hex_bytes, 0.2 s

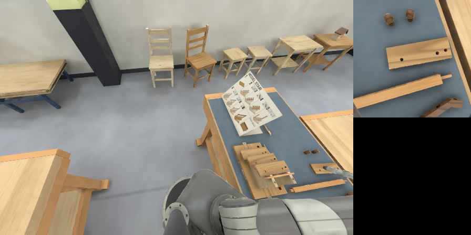R 963 743 110, 7 83 56, 98 4 -18, 152, tips 0 -119 157, 30 116 161, 0 116 161, -30 116 161. Base. Camera 867, 0 84 54, 100 0 0

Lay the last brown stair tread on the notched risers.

7F79298606A38739F5000800800800800800800800800800800800800800800800
